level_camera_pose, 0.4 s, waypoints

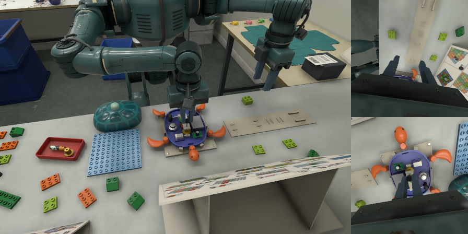R 30 429 422, 1 100 0, -98 1 -19, 13. L 269 347 504, 0 100 1, 18 1 -98, 53. Base. Camera 1316, -1 71 71, 100 2 0
R507607356501600500402501481013 L567587376500600501518501402053 B500500500

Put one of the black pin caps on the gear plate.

R507609356501600500402501481000
